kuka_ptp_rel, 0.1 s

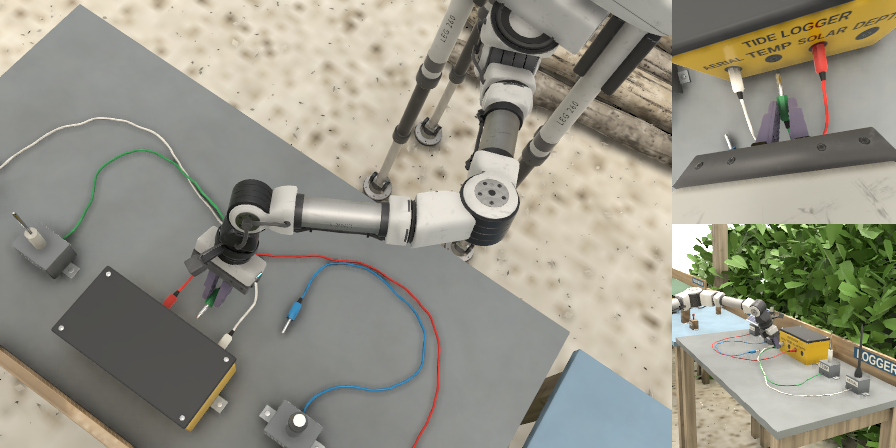R joints -28 102 94 86 103 73 115, 900 -137 66, 47 3 -88, 6 -100 -1, 14. Torso joints 563. Base. Camera 1099 118 1236, -35 -14 -93, -61 78 11

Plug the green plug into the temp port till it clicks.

PTP_REL {A1 -0.01, A2 -0.08, A3 0.06, A4 -0.25, A5 0.01, A6 -0.15, A7 0.23}
GRIP(0.0)
